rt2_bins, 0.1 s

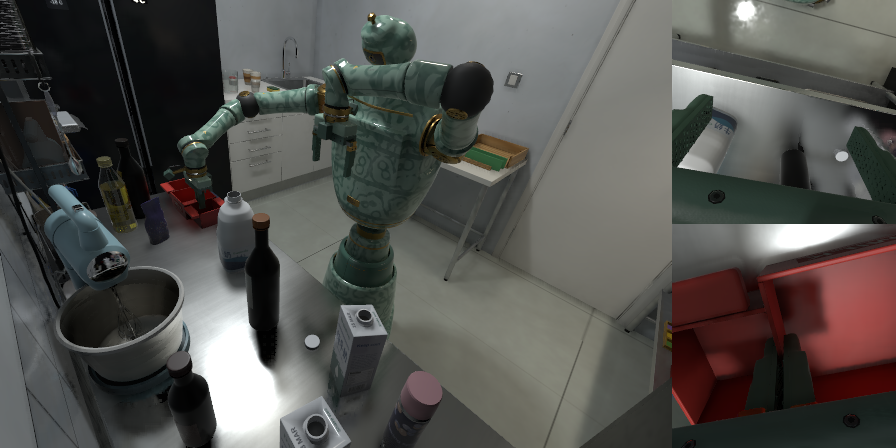R 534 -385 43, 1 0 -100, 1 -100 0, 2. L 344 56 326, 0 0 -100, 0 100 0, 110. Base. Camera 908 593 655, -63 -55 -56, -71 70 11

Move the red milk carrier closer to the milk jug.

0 128 128 130 128 128 128 255 128 128 128 128 128 128 0 128 128 128
